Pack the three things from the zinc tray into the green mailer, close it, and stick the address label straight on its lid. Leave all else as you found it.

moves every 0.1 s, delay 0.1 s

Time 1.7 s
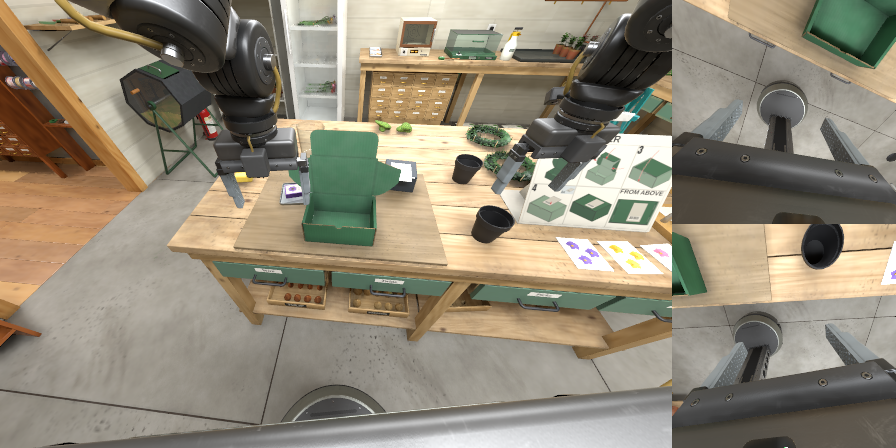C547 R595573336500600500600500507110e624493281 L472573327500600500600500507110e432474279

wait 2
R501499499
R503499497500501501500
R506499496
R509498494500502502500e507500489
R511497492501503503500e509499485
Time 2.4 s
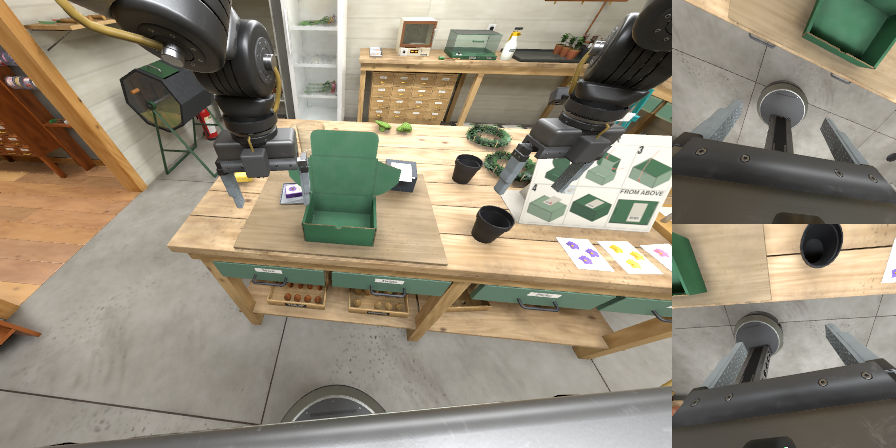C547 R596572336499600500600501506110e625494280 L472573327500600500600500507110e432474279

R512498490501503504500e512501483
R513498489501503504500e514503482
R514499487500504505500e515505480
R514500486500504506500e516506477
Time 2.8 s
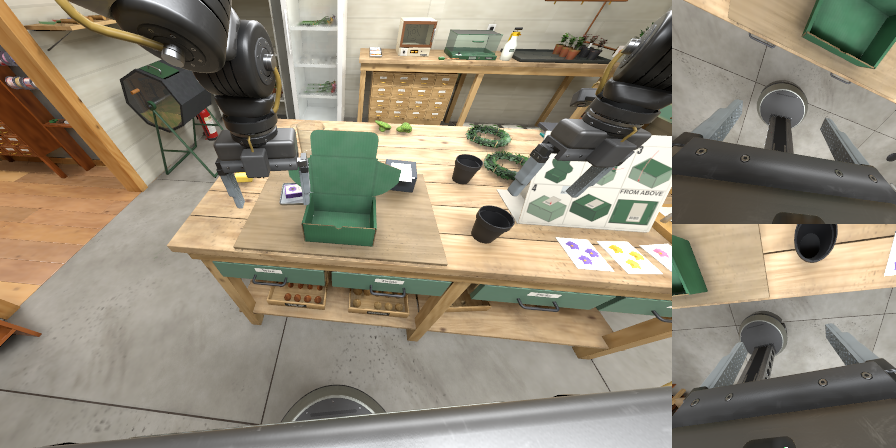C547 R601572332494600501600506502110e630494273 L472573327500600500600500507110e432474280

R514501484500503507500e517508475
R513502483501503508500e519511474
R511504481501503510500e521514472
R509506480500503511500e521517472
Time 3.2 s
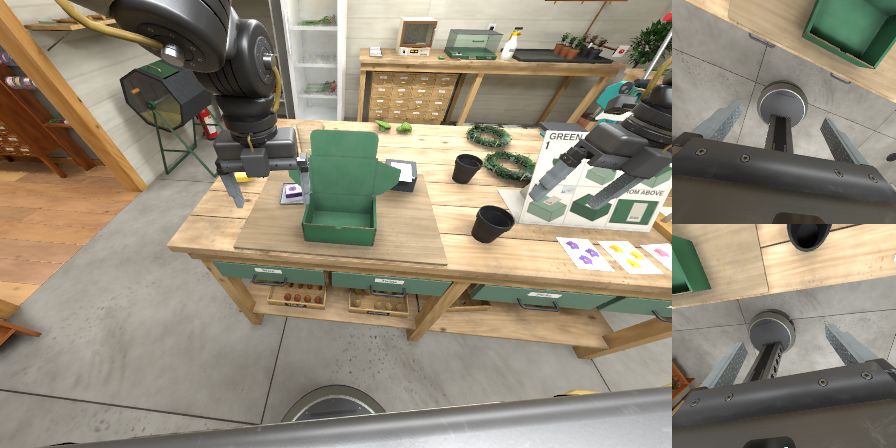C547 R607572326484599503599516497110e637497263 L472573327500600500600500507110e432474279

R506508480500502512500e520521473
R503511481500501513500e521525474
R498512481500500514500e521528476
R493513482501499515500e520532478
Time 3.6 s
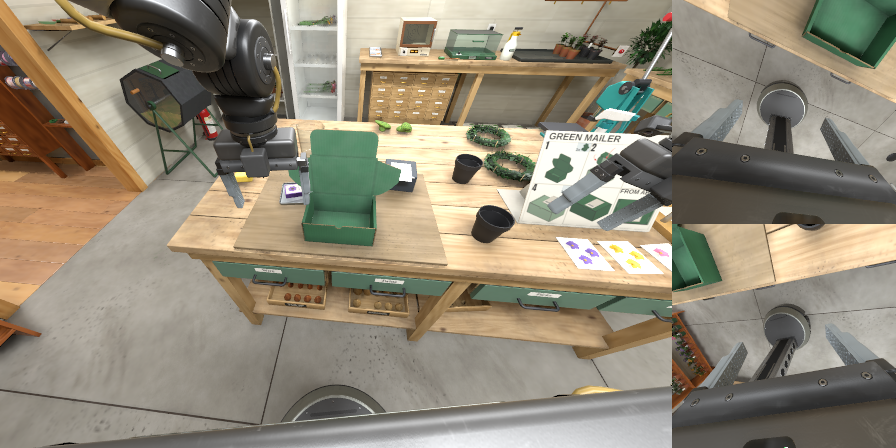C547 R610575317467594504594533494110e646506252 L472573327500600500600500507110e432474279

R488514483501497516500e518535482
R482514485501495518500e517538486
R477513486501494518500e515540490
R473512488501492518500e513542496
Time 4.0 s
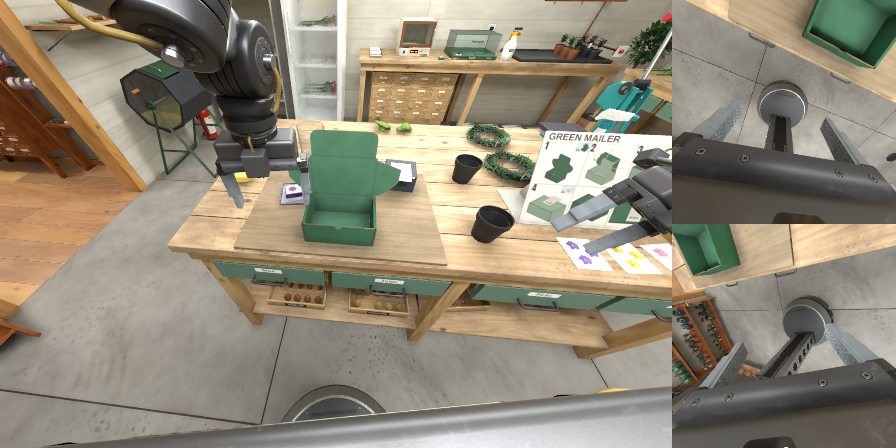C547 R605581311446584504584554498110e654521244 L472573327500600500600500507110e432474280

R469511489502490517500e511543501
R467508492503488517500e509542507
R467506494504487515500e506538512
R468505496506487512500e503535515
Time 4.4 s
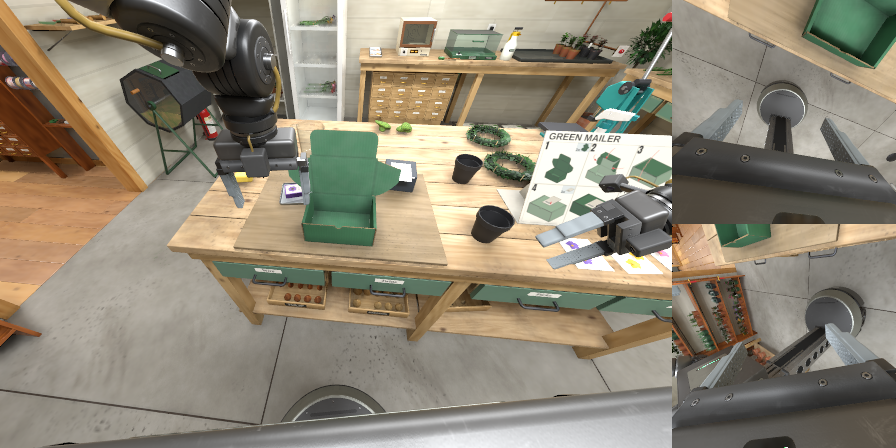C547 R593585306427568497568573511110e659538243 L472573327500600500600500507110e432474280

R469504498508487510500e502531517
R471502500509486508500
R473502502511486505500
R475502503512486503500e496517525
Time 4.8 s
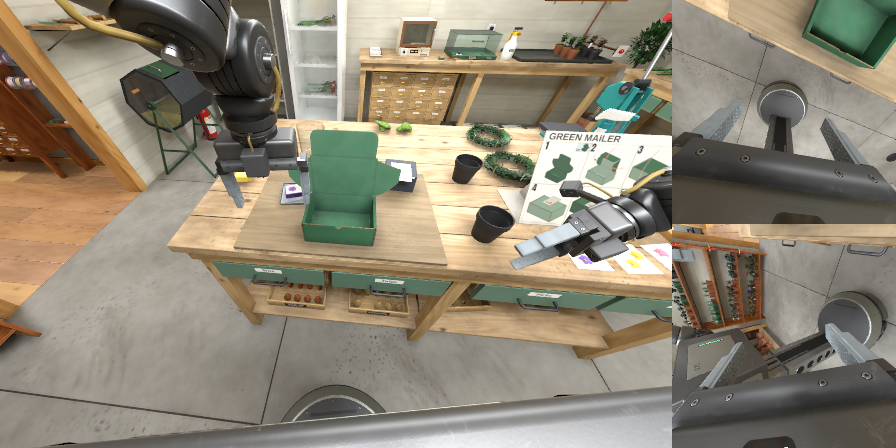C547 R580587305419557488552580531110e660551251 L472573327500600500600500507110e432474280

R475500504512486502500e495510527
R476499504512486501500e493504528
R477499503513486500500e494501528
R478499502513486498500e492496528
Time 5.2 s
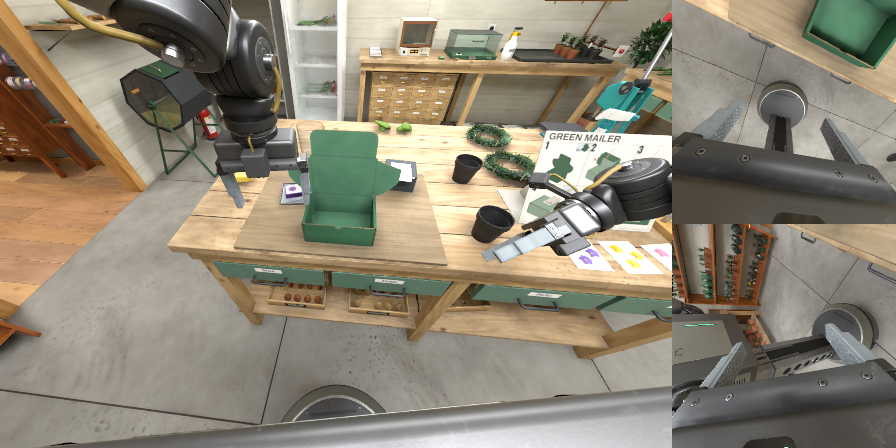C547 R570587307420557482541574553110e657556262 L472573327500600500600500507110e432474279

R480498502514485497500e490493529
R482497503513485497500e490487528
R484497502513486496500e489485525
R487497502513486494500e488481525
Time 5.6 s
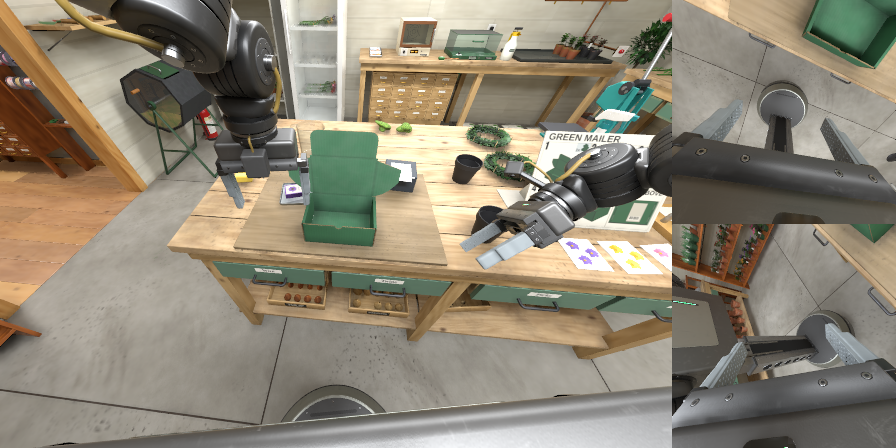C547 R561587308426564477529561574110e654553274 L472573327500600500600500507110e432474280

R490497501513486493500e488476522
R492496502512487493500e488474519
R494496502512488493500e488473515
R497497502512489492500e488472512
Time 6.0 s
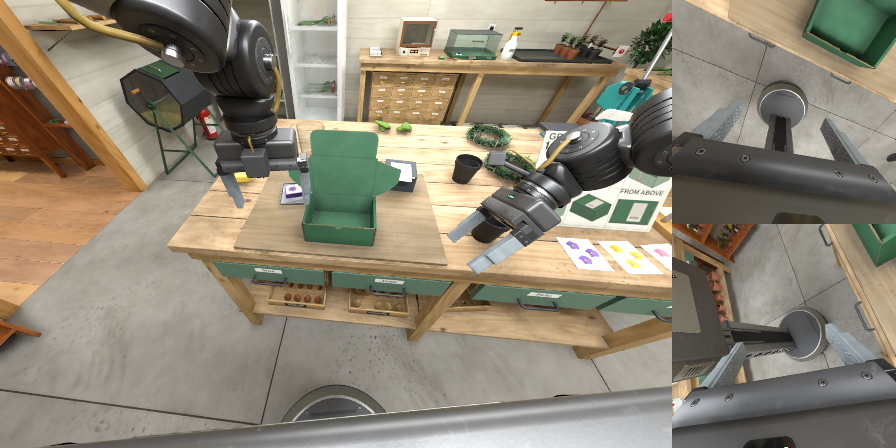C547 R557586308437574476518544588110e649544283 L472573327500600500600500507110e432474279

R500497503511490491500e488470510
R502496504511491491500e488470507
R504495504510491491500e489470504
R506495503509492491500e489470501
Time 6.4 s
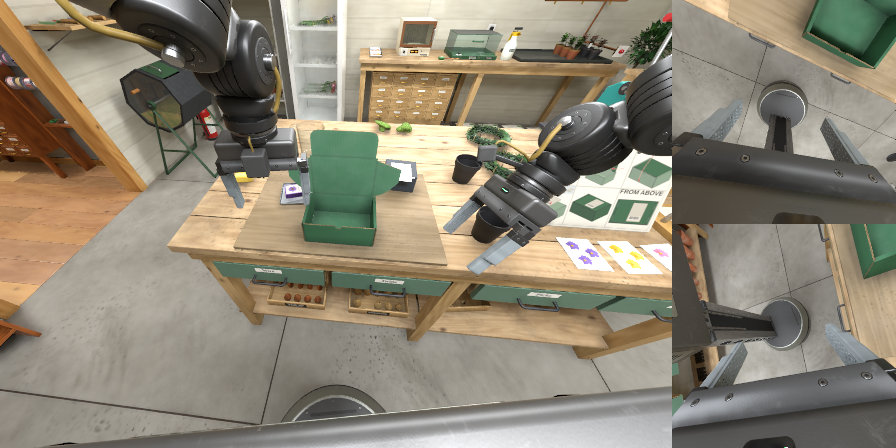C547 R557585310450584480508527596110e644532287 L472573327500600500600500507110e432474280

R507495504509493491500e490471499
R508495504509494492500e490475498
R508495504507494492500e491476497
R508494504507495493500e491478496
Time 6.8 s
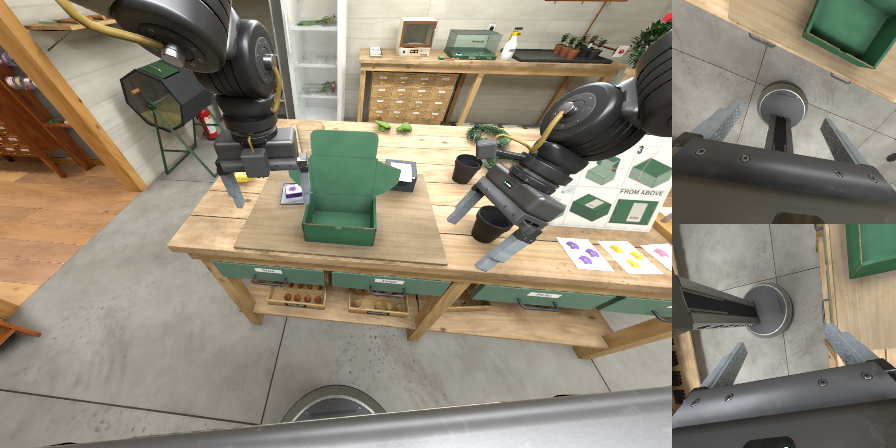C547 R560582311462592487501514599110e640521287 L472573327500600500600500507110e432474280

R508494504506496493500e493478494
R508495502505497494500e493481494
R508495502505497494500e494484494
R507495502504498495500e495486495
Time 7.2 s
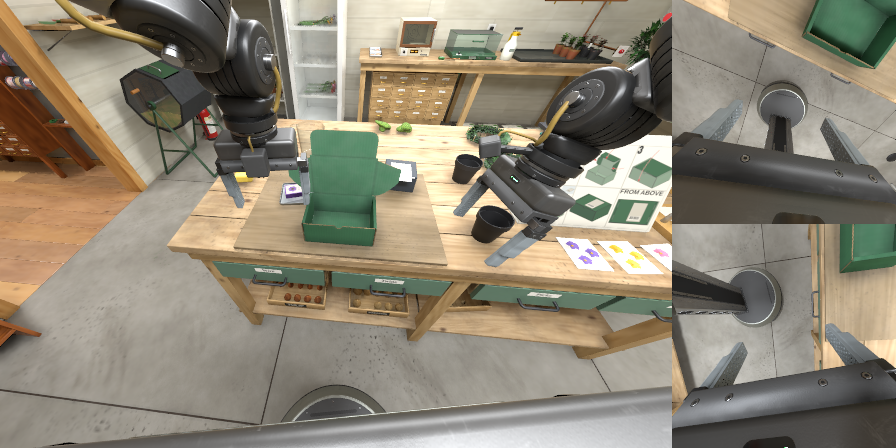C547 R563580313472596493496506600110e637512284 L472573327500600500600500507110e432474280

R506496502503499496500e495488496
R504497502503499497500e497491496
R503498501502499498500e497494497
R502498500501499498500
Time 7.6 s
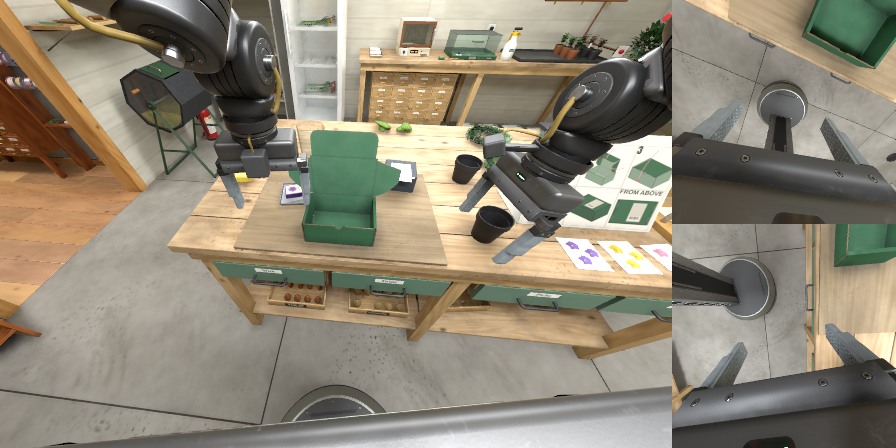C547 R565579314478597498493501600110e635508283 L472573327500600500600500507110e432474280

R501499500
hold
hold
B502500499
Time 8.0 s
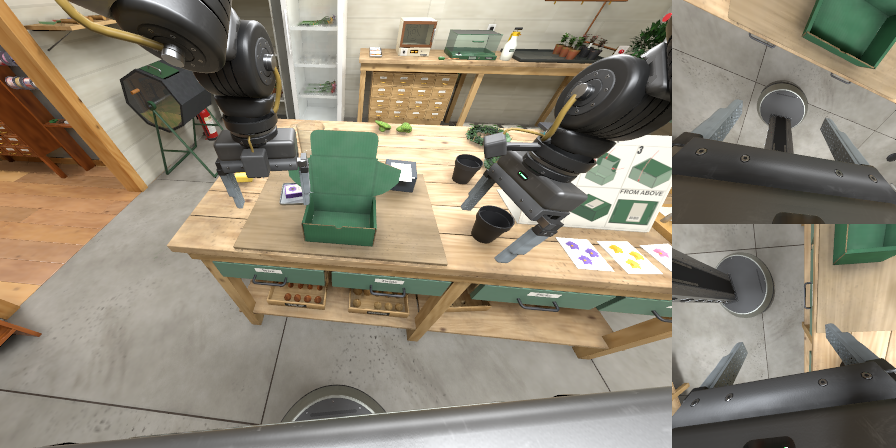C547 R566578314480598498492500600110e635506282 L472573327500600500600500507110e432474280

B511500497
B525500493
B539500490
B549499487
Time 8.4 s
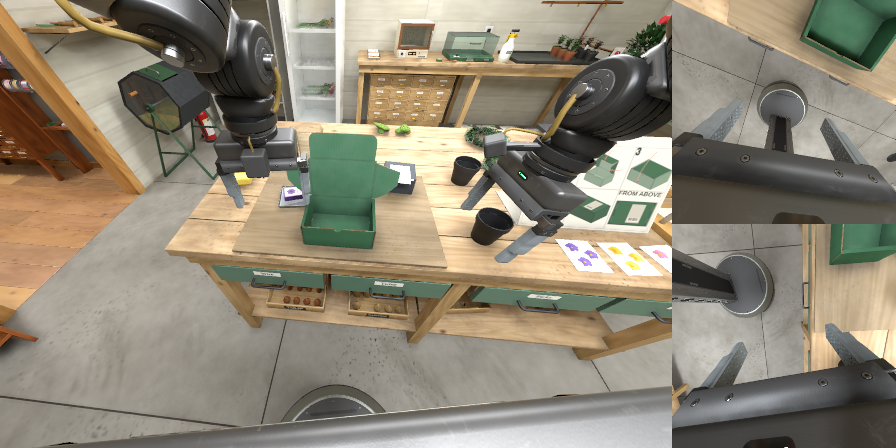C547 R566578314480598499492499600110e635506285 L472572327500600501600500507110e432475282

B556499485
B559499485
B556499486
B548499488
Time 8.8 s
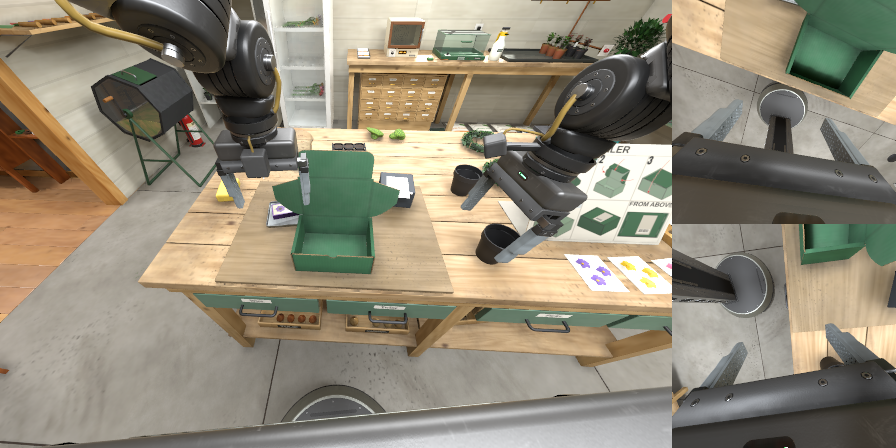C547 R566578314480598498492500600110e635506282 L472573327500600500600500507110e432474279

B537500491
B524500495
B510500497
hold
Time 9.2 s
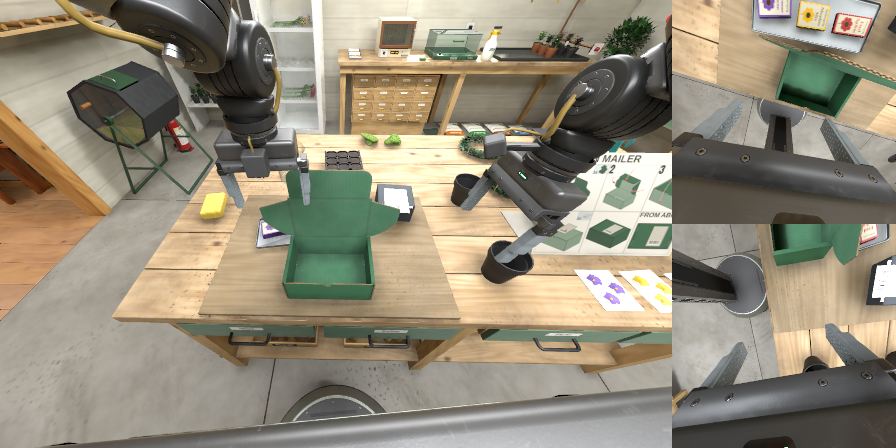C548 R566579313479598498492501600110e635506281 L472573326500600499600500507110e432474278

hold
hold
hold
hold
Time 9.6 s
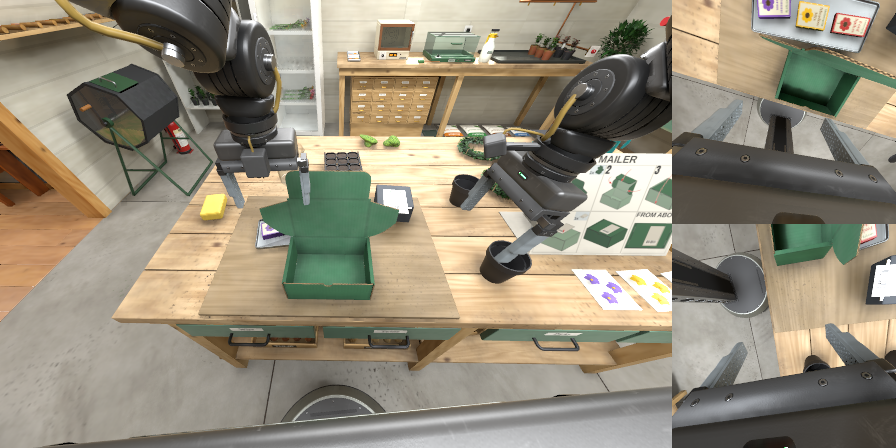C547 R566578314480598499492500600110e635506283 L472573327500600500600500507110e432474280

L497503501500494500500e492504505
L493505499500487500492e483509512
L487510500500477499500e473515518
L482515503500469499486e470517518
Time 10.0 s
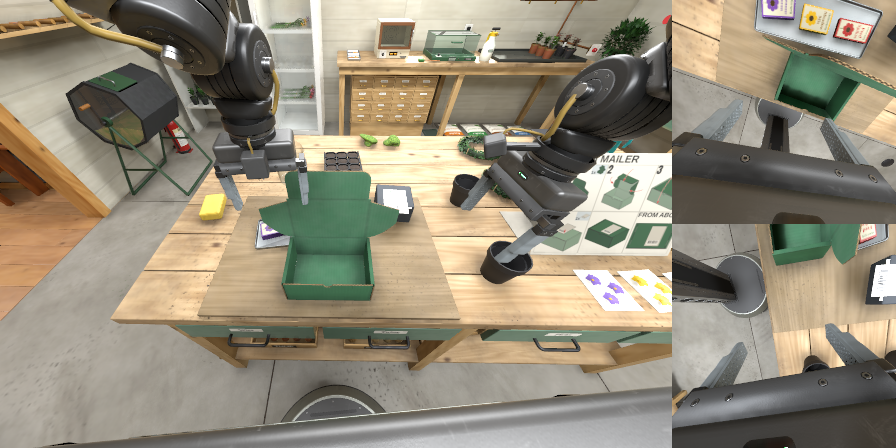C547 R566578314479598498492500600110e634506282 L471574327500600500599500516110e429476282

L479518504500464499500e468521519
L480517504500463499494
L481516504500463499500
L483514506500464499496e478516511
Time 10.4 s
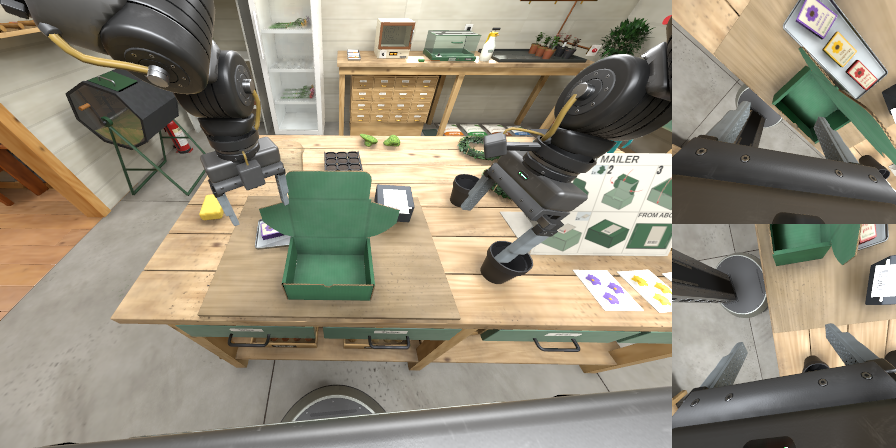C547 R566578314480598498492500600110e635506282 L463580328502600500580498560090e417484289

L483512509499463499500
L485510513499463498500
L486509517499463498500
L488507519499463499500
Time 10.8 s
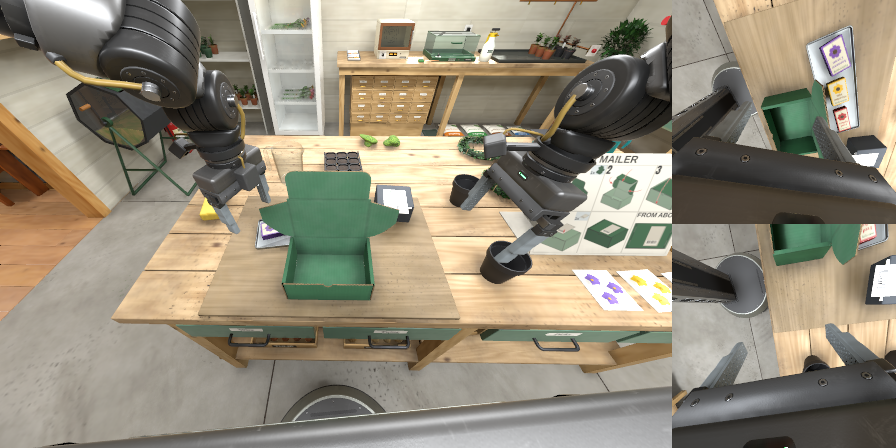C547 R566578314479598498492500600110e635506282 L457586332504600500539498592086e409490293

L490504521499463499500
L492503523499463499500
L492502525499463499500
L492502525499464499500
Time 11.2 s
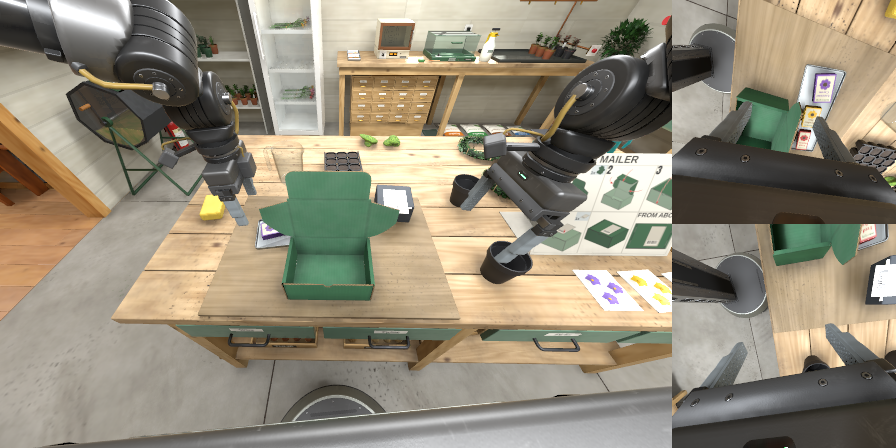C547 R566578314479598498492500600110e635506282 L452588341505600501486500599086e406496297

L491502525499463499500e503510509
L492502525499463499500e504510509
L492502525499463499500e504511510
L492502526498463498500e504513511
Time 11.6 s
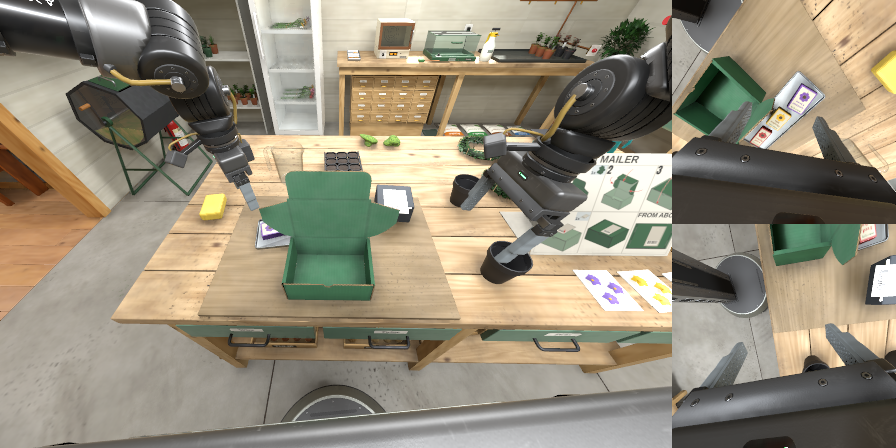C547 R566578314480598498492500600110e635506282 L449589351506600502438503578086e407501301

L492503526498463498500
L492503525498464499500
L493504522498464499500
L495507520498464498500
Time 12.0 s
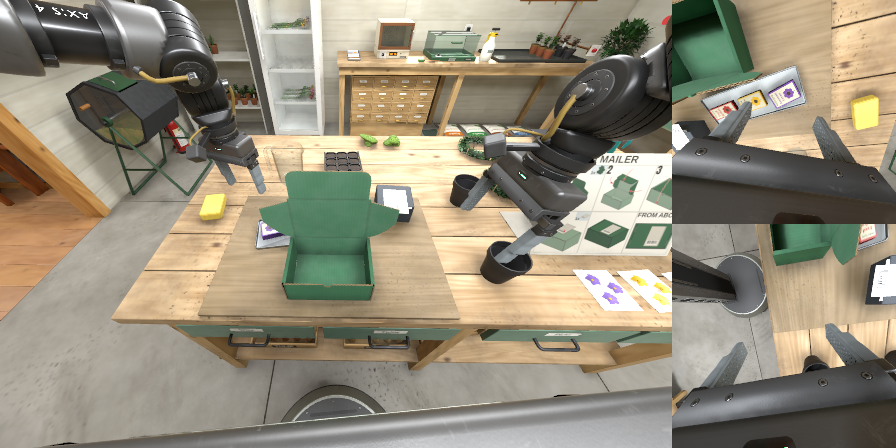C547 R566578314480598498492500600110e635506282 L445590362507600502407506536086e409506306

L497510517498463498500
L497513514497463499500
L499515510497464499500
L500518508497463498500
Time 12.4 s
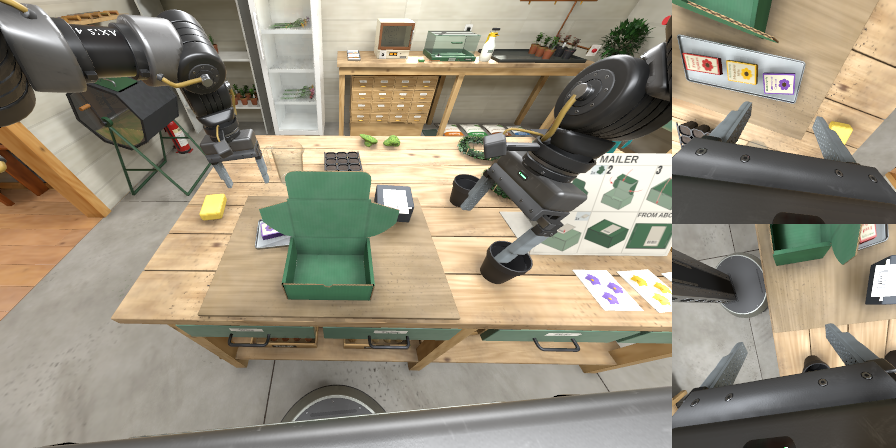C547 R566578314480598498492500600110e635506282 L444594369509600502402509484086e411514311

L501520506497463498500
L502522504497463498500
L504523502497463498500
L504524501496463498500
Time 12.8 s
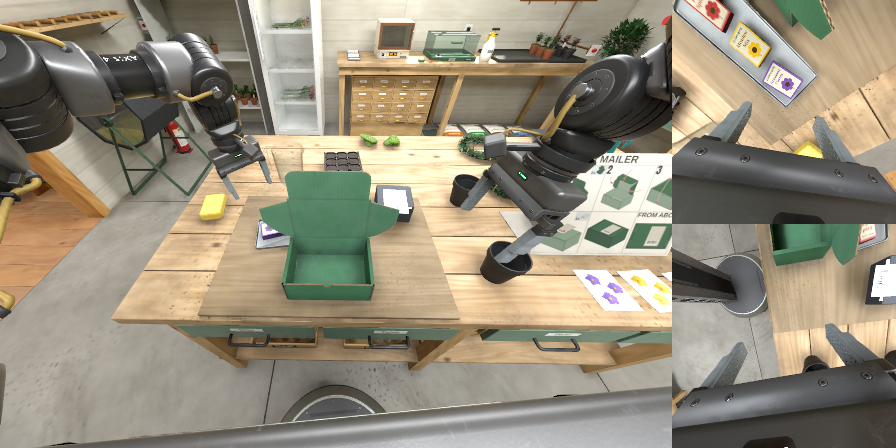C547 R566578314480598498492500600110e635506282 L444602371510599503424509436086e410523314

L505525499496463498500e498517505
L505526498496464498500e498515504
L505526498496464498500e496517503
L505526499496463498500
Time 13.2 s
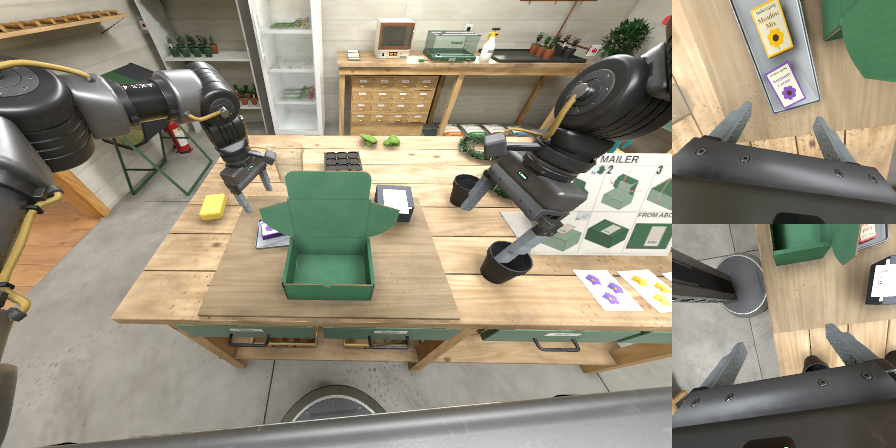C547 R566578314479598498492500600110e635506282 L446612371511599503466506406086e409530317

L505525499497464498500
L504524499497467498500
L503518499498475499500
L502512499498484499500
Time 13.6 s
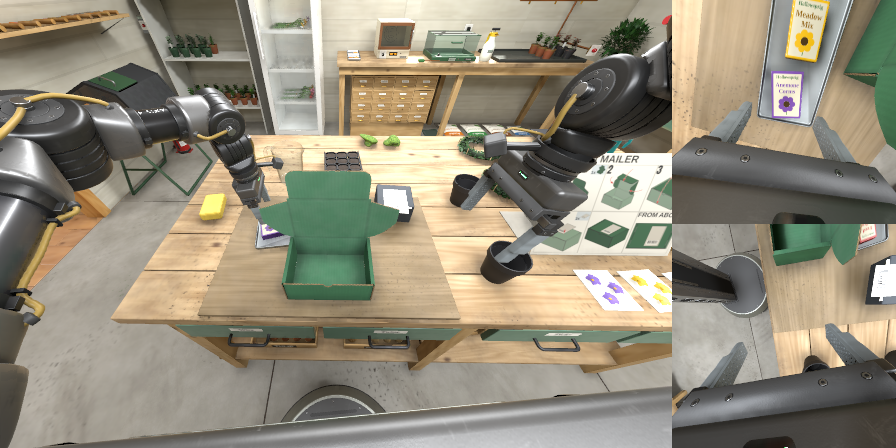C547 R566578314480598498492500600110e635506282 L448622371513599504516502401086e407540318

L502505499499492499500
hold
hold
hold
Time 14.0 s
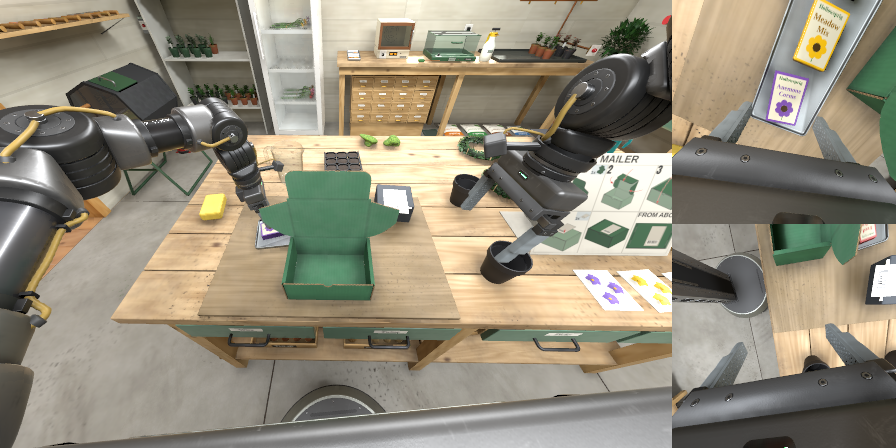C547 R566578314480598498492500600110e635506282 L449626371513599504531500405086e407543318

L501506500500500500495
L502513500500500500486
L504523499
L504529499501501500500
L504529500
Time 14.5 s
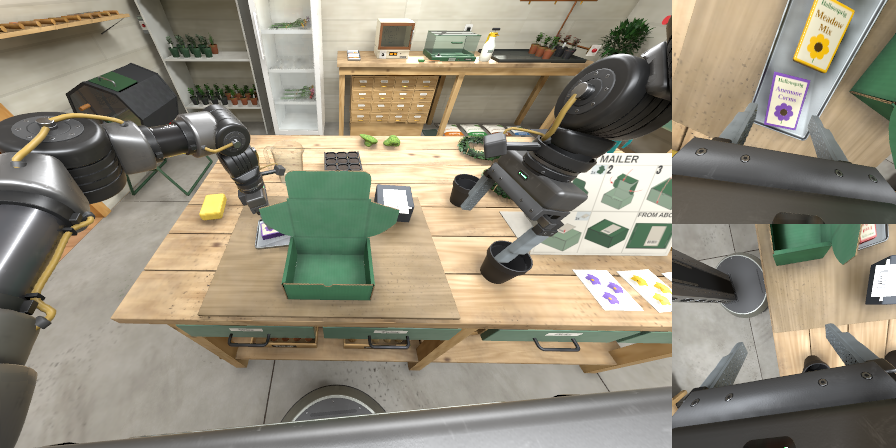C547 R566578314480598498492500600110e635506282 L450630371513599504531500405072e407546319

L503524500
L502516500
L501510500500500500476
hold
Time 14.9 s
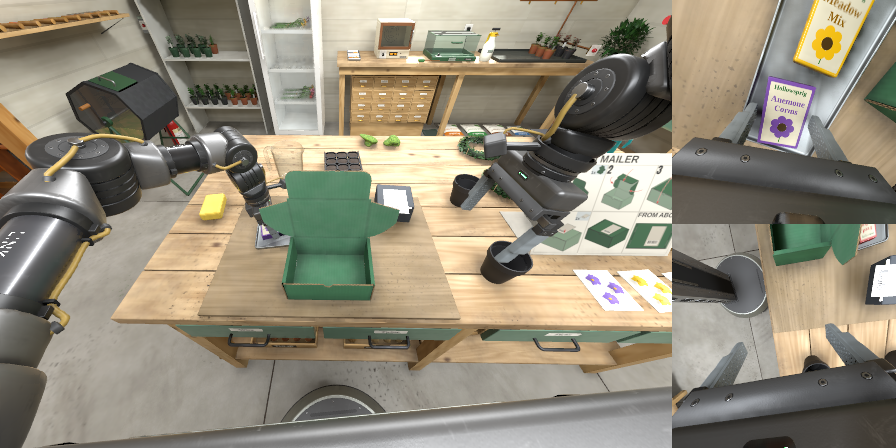C547 R566578314480598498492500600110e635506282 L451641371513599504531500405072e409553320

hold
hold
L500500500
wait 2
L500493500
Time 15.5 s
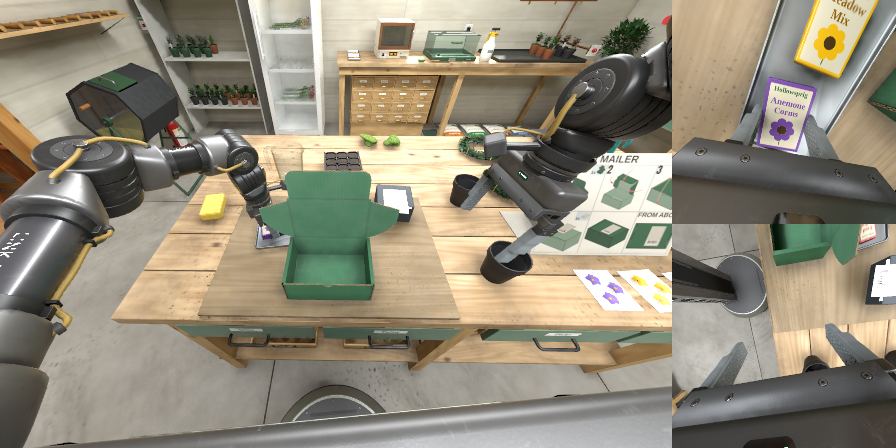C547 R566578314480598498492500600110e635506282 L451642371513599504531500405056e409553320

L499485500e499487499
L494473500
L487466498500501500500
L472465496500502500500
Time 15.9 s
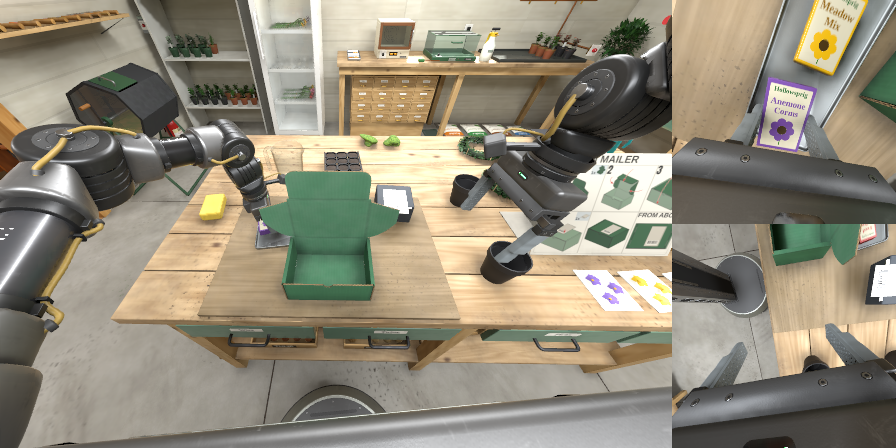C547 R566578314479598498492500600110e634506282 L450634371513599505530500405056e408549319

L460468493499504500500
L463475482499505500500
L477480470500505500500e466478480
L495484456500505500500e467477478
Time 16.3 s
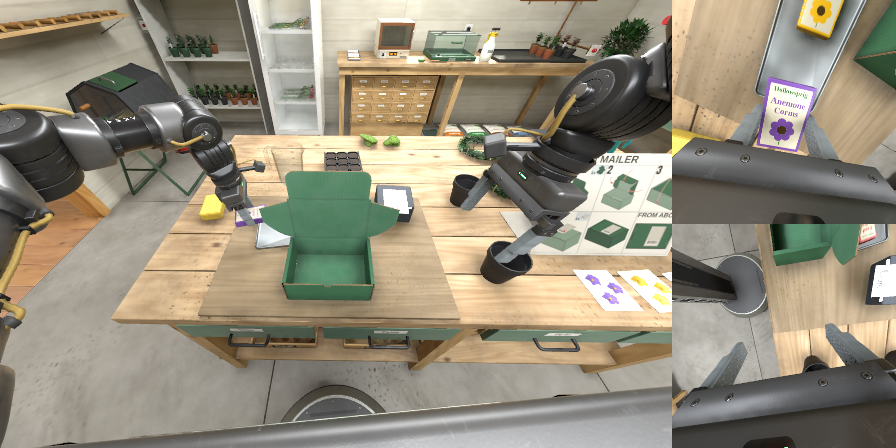C547 R566578314480598498492500600110e635506282 L436623366513599504525500403056e397541314

L508486446499505500500e472483480
L515488439499505500500e477490483
L518490439499505500500e482492486
L521491442499505500500
